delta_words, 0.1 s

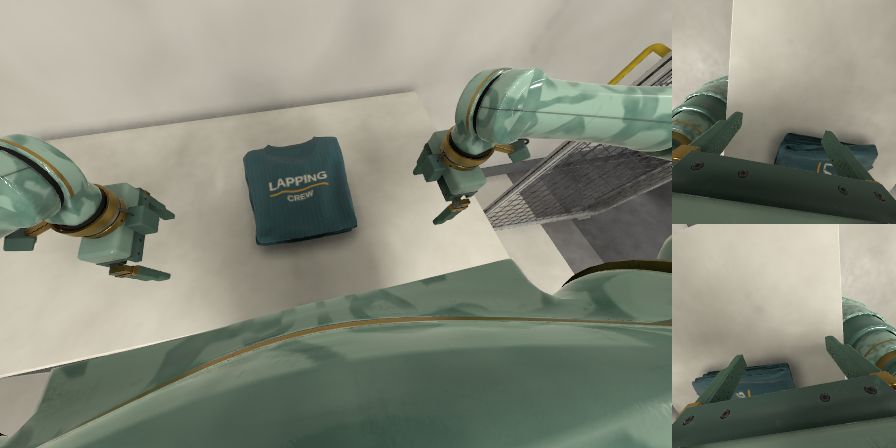R 194 388 263, -1 100 7, 20 7 -98, 110. L -321 389 151, -2 100 7, -20 -7 98, 110. Base. Camera 591, 0 90 44, 100 0 0

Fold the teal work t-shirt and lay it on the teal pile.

done
